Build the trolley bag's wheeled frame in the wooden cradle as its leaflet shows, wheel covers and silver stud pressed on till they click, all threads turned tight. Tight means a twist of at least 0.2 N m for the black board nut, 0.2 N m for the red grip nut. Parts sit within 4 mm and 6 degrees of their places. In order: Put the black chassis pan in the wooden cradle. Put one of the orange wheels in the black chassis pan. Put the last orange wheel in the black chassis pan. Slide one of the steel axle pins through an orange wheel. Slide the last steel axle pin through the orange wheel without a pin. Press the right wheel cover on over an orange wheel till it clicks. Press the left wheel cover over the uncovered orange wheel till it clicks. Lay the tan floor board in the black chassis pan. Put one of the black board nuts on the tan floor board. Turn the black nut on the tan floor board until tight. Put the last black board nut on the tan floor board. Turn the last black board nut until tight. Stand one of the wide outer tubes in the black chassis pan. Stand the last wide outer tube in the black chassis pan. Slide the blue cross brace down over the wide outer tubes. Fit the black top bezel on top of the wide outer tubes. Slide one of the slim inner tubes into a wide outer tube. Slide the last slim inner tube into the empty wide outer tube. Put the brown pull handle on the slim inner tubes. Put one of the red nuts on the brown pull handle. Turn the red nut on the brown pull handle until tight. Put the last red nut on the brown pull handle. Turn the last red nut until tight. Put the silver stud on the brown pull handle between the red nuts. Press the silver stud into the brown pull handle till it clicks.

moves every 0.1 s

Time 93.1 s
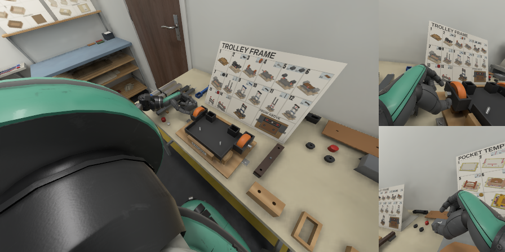C551 R630580238462548579568456559017t515524624i515569626m507543574r490540566l479539559e569570132 L488605364577551461440537430021t517479624i515431625m506456573r490459565l479461559e408580290 E547544

L494484504
L497490502m500500501
hold
hold
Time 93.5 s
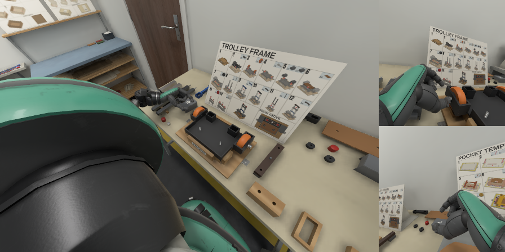C551 R630580238462548579568456559017t515524624i515569626m507543574r490540566l479539560e569570132 L486600365577551461440537430017t515476625i515431625m506456574r490459566l479461560e407578290 E547544

hold
Lt500501500i500498501m500500501
Lt500508501i500489502m499499510
Lt500521502i502480502m498487534
Lt500530499i505473499m498459546
Lt500527497i507476497m500447537
